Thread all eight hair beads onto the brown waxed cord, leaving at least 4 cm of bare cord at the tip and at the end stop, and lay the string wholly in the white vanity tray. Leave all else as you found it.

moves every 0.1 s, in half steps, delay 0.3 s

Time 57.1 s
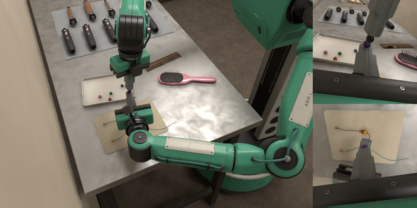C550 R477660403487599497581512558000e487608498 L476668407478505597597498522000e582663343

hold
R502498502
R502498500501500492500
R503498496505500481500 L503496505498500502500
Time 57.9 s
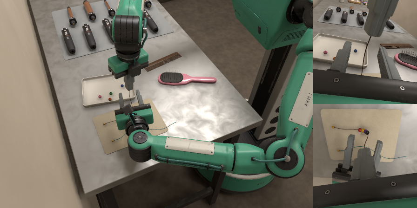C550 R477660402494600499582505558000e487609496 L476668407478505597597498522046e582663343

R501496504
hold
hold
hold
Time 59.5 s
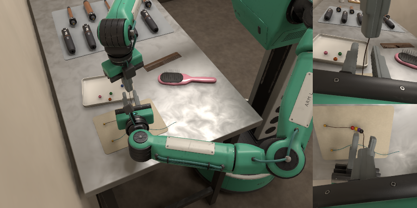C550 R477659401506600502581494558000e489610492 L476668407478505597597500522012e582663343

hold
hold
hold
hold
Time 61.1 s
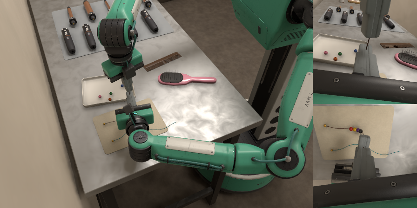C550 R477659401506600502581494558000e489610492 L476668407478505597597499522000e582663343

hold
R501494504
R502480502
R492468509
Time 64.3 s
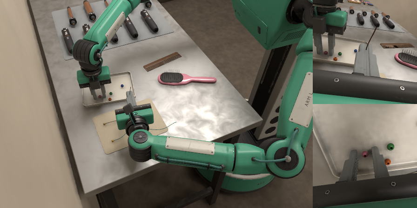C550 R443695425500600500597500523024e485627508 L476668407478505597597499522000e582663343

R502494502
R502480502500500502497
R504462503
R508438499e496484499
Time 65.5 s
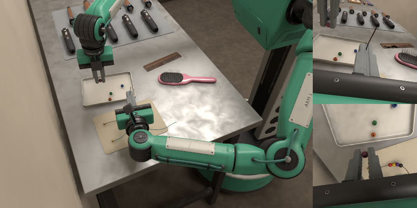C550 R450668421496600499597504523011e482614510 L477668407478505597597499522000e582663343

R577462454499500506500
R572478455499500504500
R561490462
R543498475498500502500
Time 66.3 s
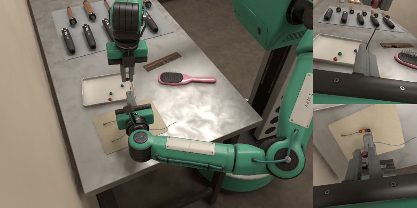C550 R477651403490599497597511522011e487605498 L477668407478505597597499522000e582663343

hold
R502510500
R503520496
R500520498
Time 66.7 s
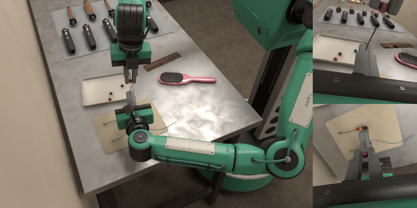C550 R479651402490599496597511522011e487605497 L476668407478505597597499522000e582663343

R500512502
R499508506
R499508506
R499510504
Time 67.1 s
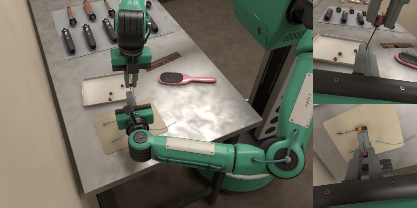C550 R479655401490599497597511522011e487607496 L476668407478505597597499522000e582663343

R498514502
R498518502
R498520502
R500512502
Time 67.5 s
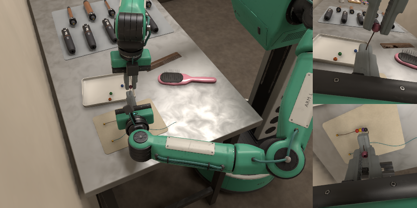C550 R478658401490599496597511522011e487608497 L477668407478505597597499522000e582663343

hold
hold
R501496504500500500513
hold
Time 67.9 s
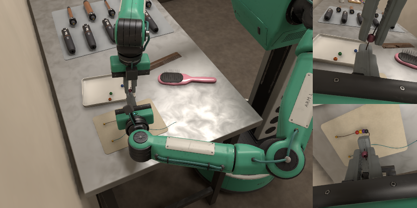C550 R478661401490599496597511522011e487610497 L476668407478505597597499522000e582663343

R502498502
hold
R502494502
R506474503
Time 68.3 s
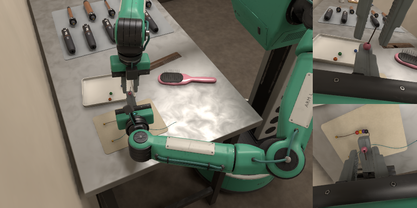C550 R478661401490599497597511522024e487610497 L477668407478505597597499522000e582663343

R507456507
R487458528
R461470550500500498500
R444484568501500494500
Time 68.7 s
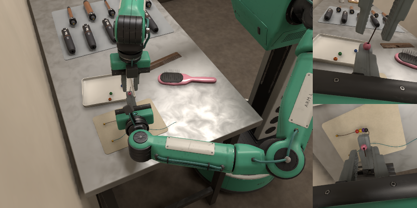C550 R478658401490599496597511522024e487609497 L476668407478505597597499522000e582663343

R439498573503500494500
R440522571503500496500
R446542566501500496500
R456562556501500494500
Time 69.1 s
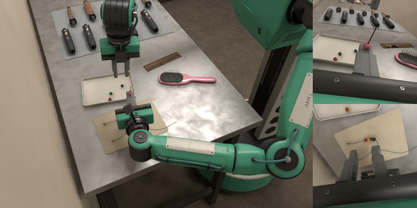C550 R469653412492600497597508522024e484606505 L476668407478505597597499522000e582663343

R464578545
R474588532503500496500
R484590522503500496500
R491586515501500496500 L502498502
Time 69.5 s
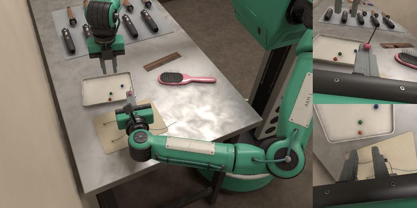C550 R458664425496600498597504523024e481611516 L477668407478505597597499523000e582663343

R496574510501500496500
R499556506
R502536502
R502518502
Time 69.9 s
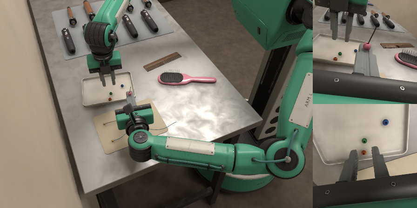C550 R454683429499600500597501523024e481621519 L476668407478505597597499522000e582663343

hold
hold
hold
hold
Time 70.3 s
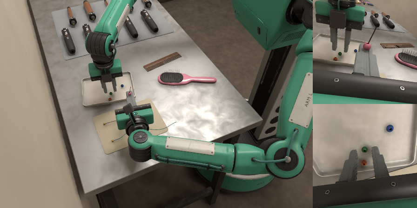C550 R454691429500600500597500523024e482626518 L476668407478505597597499522000e582663343

R500510502
R500522502
R502520502
R502512502
hold
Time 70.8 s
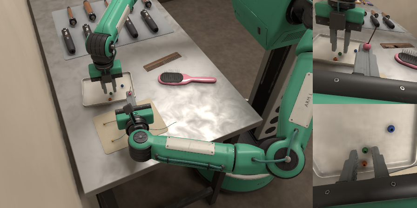C550 R454692429500600500597500523024e482627518 L476668407478505597597499522000e582663343

hold
R502498502500500500485
hold
hold
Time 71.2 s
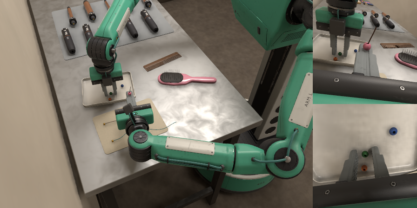C550 R454695429500600500597500523024e482628518 L476668407478505597597499522000e582663343

hold
R502494502
R502482502498500500497
R502464502
R506442499
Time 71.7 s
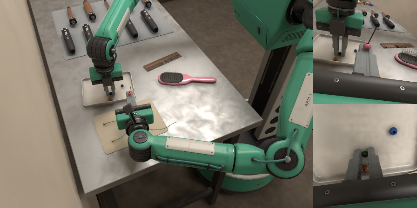C550 R454695429500600500597500523012e482628517 L476668407478505597597499522000e582663343

R509422493501500504500
R514412486501500506500
R521408481499500506500
R527412474499500506500
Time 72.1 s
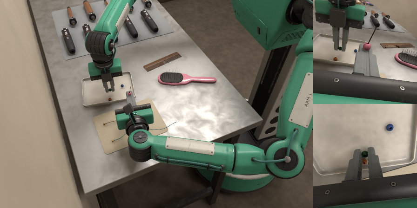C550 R454688429500600499597500523012e482625518 L476668407478505597597499522000e582663343

R534416467499500506500
R541424460499500506500
R546432453499500506500
R554444446501500506500
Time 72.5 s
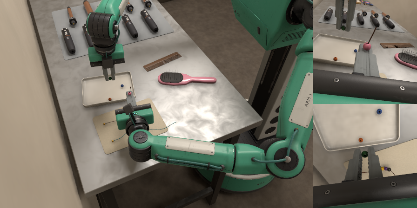C550 R458669424495600499597505523012e481615516 L476668407478505597597499522000e582663343

R558458443501500506500
R554476446499500506500
R546488455
R534496467500500502500
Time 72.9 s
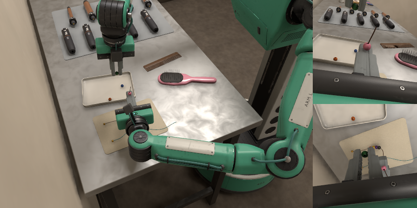C550 R470653412490599499597510523012e485605504 L476668407478505597597499522000e582663343

R522500479500500502500
R514500490
hold
hold
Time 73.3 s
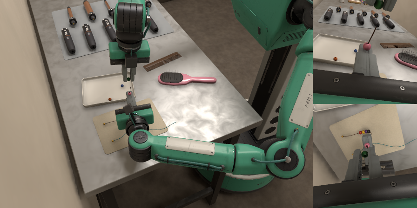C550 R478651403487599499597513522012e487604497 L476668407478505597597499522000e582663343

hold
R500510502
R498522502
R497520504
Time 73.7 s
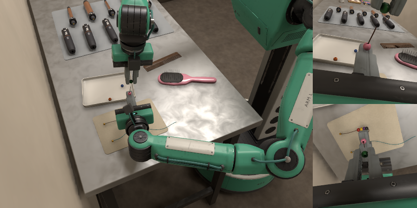C550 R480651401487599499597513522012e488604495 L476668407478505597597499522000e582663343

R499510504
R499508506
R499510506
R499512504
